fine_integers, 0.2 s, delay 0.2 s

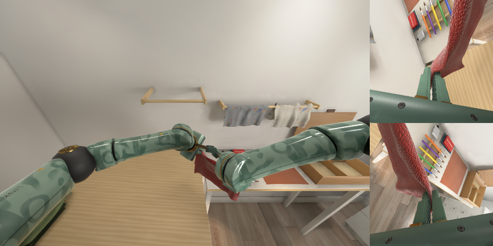R 428 -211 1077, 50 -43 -76, 56 -51 66, 5. L 554 -72 1076, 49 -42 -76, -57 51 -65, 5. Base. Head 0 32. Camera 128 0 1490, 85 0 -52, 0 -100 0
42772,-21061,107686,22504,10091,3904,527,55384,-7242,107591,-11026,24663,-8955,545,0,0,0,17,5511

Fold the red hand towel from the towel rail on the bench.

42991,-22891,107105,22740,9433,3680,414,56390,-9531,106983,-10498,25044,-9073,471,-12,3,0,35,5516
